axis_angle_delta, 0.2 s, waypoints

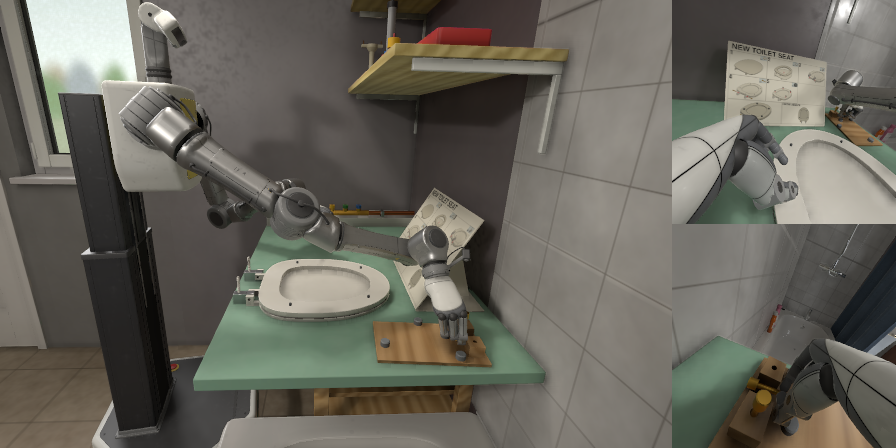R 752 -517 800, 21 -10 -97, -26 -96 5, 0, tips 18 43 122, 19 60 123, 7 48 70, -11 45 62. L 518 -27 894, -11 -70 -71, -99 15 0, 16, tips 15 -28 135, 16 -73 136, 7 -47 80, -11 -43 72. Base. Camera 329 -1107 1281, 20 93 -30, 98 -21 2

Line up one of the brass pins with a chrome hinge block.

right position: -0.2 0.1 0.3; rotation: 0.89 0.37 -0.27 0.1; thumb: 0.0 0.3 -0.1; index: 0.0 -0.2 0.0; middle: 0.0 0.0 0.2; ring: 0.0 0.0 0.2
left position: 0.0 0.0 0.0; gripper: 1.5; thumb: 0.0 0.0 0.0; index: 0.0 0.0 0.0; middle: 0.0 0.0 0.0; ring: 0.0 -0.1 -0.1
base: 0.0 0.0 0.0
